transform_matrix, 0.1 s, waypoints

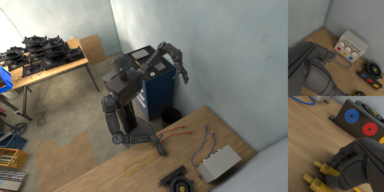R 574 -125 14, 13 15 -98, 94 -34 7, 14, tips 12 25 105, 20 52 105, 5 52 105, -8 34 56, -18 33 50. L 443 228 560, 20 -82 -54, -83 -43 36, 81, tips 13 10 103, 18 -89 104, 3 -89 105, -11 -90 102, -24 -88 86. Base. Camera 777 -468 1296, -47 43 -77, 75 66 -8
right matrix: 0.320 0.939 0.127 0.574 0.929 -0.337 0.152 -0.125 0.185 0.070 -0.980 0.014; gripper: 0.014; thumb: 0.012 0.025 0.105; index: 0.020 0.052 0.105; middle: 0.005 0.052 0.105; ring: -0.008 0.034 0.056; little: -0.018 0.033 0.050
left matrix: 0.524 -0.828 0.199 0.443 -0.373 -0.433 -0.821 0.228 0.766 0.355 -0.536 0.560; gripper: 0.081; thumb: 0.013 0.010 0.103; index: 0.018 -0.089 0.104; middle: 0.003 -0.089 0.105; ring: -0.011 -0.090 0.102; little: -0.024 -0.088 0.086
base: 0.000 0.000 0.000

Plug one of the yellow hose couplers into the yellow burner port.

right matrix: 0.315 0.937 0.149 0.574 0.924 -0.339 0.177 -0.126 0.217 0.082 -0.973 0.012; gripper: 0.000; thumb: 0.015 0.043 0.098; index: 0.019 0.043 0.103; middle: 0.005 0.044 0.102; ring: -0.008 0.034 0.053; little: -0.017 0.033 0.048
left matrix: 0.523 -0.829 0.200 0.443 -0.374 -0.433 -0.820 0.227 0.766 0.354 -0.536 0.560
